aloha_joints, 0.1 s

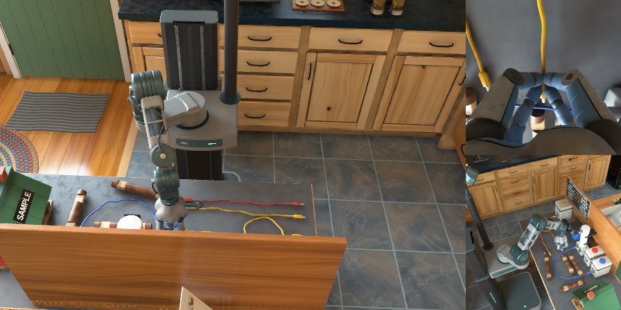R joints 57 -74 36 103 0 42 63, 533 -26 43, 0 0 -100, 69 -73 0, 8, tips 0 -12 158, 12 0 159, 0 15 155, -16 0 155. Torso joints 590. Base. Camera 1458 170 1401, -68 0 -73, -1 100 1
[1.000, -1.286, 0.621, 1.792, -0.003, 0.725, 1.103, 0.05, 0.000, -0.012, 0.158, 0.012, 0.000, 0.159, 0.000, 0.015, 0.155, -0.016, 0.000, 0.155, 0.590, 0.000, 0.000, 0.000]

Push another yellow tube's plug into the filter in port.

[0.998, -1.284, 0.612, 1.792, -0.003, 0.735, 1.103, 0.00, 0.000, 0.020, 0.135, -0.032, 0.000, 0.120, 0.000, -0.021, 0.126, 0.021, 0.000, 0.126, 0.590, 0.000, 0.000, 0.000]
